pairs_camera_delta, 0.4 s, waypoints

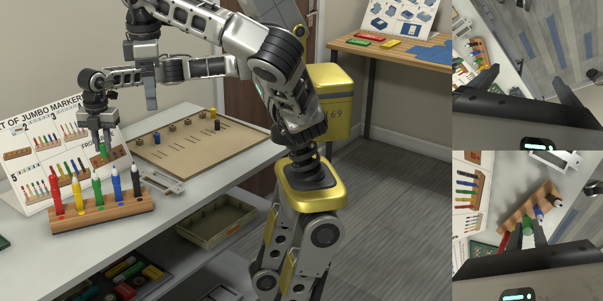R -361 -9 1586, 4 88 47, 99 4 -15, 21. L -156 -120 1127, 4 88 47, 14 46 -88, 110. Base. Camera 935, -4 -88 -47

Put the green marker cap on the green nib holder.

R: position x=-25 y=+29 z=-36 rotation rx=-0.2 ry=-0.3 rz=+0.4 grip=-21 | L: position x=+0 y=+0 z=+0 rotation rx=+0.1 ry=+0.0 rz=+0.0 | base forward=+0 left=+0 turn_left=+0.0
